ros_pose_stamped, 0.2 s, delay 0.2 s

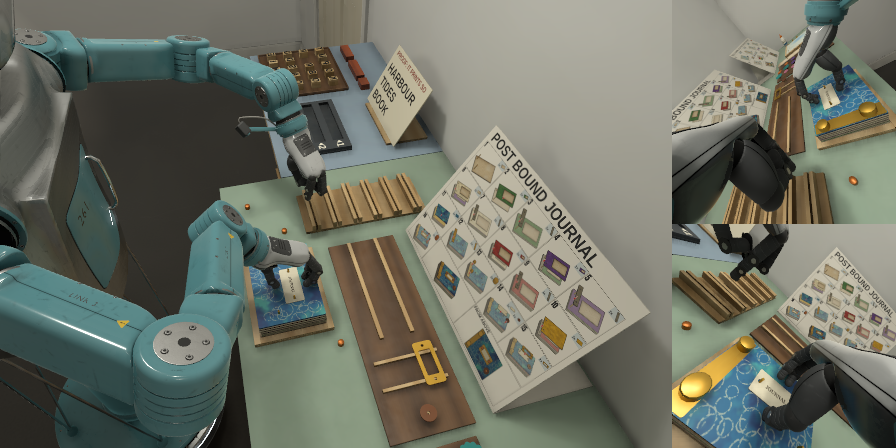R 471 -138 57, 0 0 -100, 100 0 0, 42, tips 15 17 124, 22 75 125, 4 75 125. L 543 32 106, 0 0 -100, -47 88 0, 0, tips 21 -44 80, 18 -48 125, 6 -44 75. Base. Camera 425 -648 781, 17 65 -74, 97 -25 1
right_pose: {position: {x: 0.4706, y: -0.1382, z: 0.0568}, orientation: {x: -0.708, y: -0.706, z: -0.001, w: 0.001}}
right_gripper: {position: 0.0425}
right_thumb: {thumb_x: 0.0151, thumb_y: 0.0172, thumb_z: 0.1241}
right_index: {index_x: 0.0216, index_y: 0.0747, index_z: 0.1252}
right_middle: {middle_x: 0.0040, middle_y: 0.0746, middle_z: 0.1249}
left_pose: {position: {x: 0.5427, y: 0.0321, z: 0.1065}, orientation: {x: -0.240, y: 0.971, z: 0.002, w: 0.001}}
left_gripper: {position: 0.0000}
left_thumb: {thumb_x: 0.0214, thumb_y: -0.0440, thumb_z: 0.0802}
left_index: {index_x: 0.0175, index_y: -0.0478, index_z: 0.1246}
left_middle: {middle_x: 0.0058, middle_y: -0.0438, middle_z: 0.0748}
base: {forward: 0.0000, left: 0.0000, turn_left: 0.000}

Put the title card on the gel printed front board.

right_pose: {position: {x: 0.4979, y: -0.1847, z: 0.0822}, orientation: {x: -0.691, y: -0.723, z: 0.000, w: 0.001}}
right_gripper: {position: 0.0345}
right_thumb: {thumb_x: 0.0152, thumb_y: 0.0249, thumb_z: 0.1242}
right_index: {index_x: 0.0206, index_y: 0.0710, index_z: 0.1252}
right_middle: {middle_x: 0.0040, middle_y: 0.0725, middle_z: 0.1249}
left_pose: {position: {x: 0.5426, y: 0.0320, z: 0.1067}, orientation: {x: -0.240, y: 0.971, z: 0.002, w: 0.000}}
left_thumb: {thumb_x: 0.0214, thumb_y: -0.0441, thumb_z: 0.0801}
left_index: {index_x: 0.0175, index_y: -0.0479, index_z: 0.1248}
left_middle: {middle_x: 0.0058, middle_y: -0.0438, middle_z: 0.0747}
base: {forward: 0.0001, left: -0.0002, turn_left: 0.000}
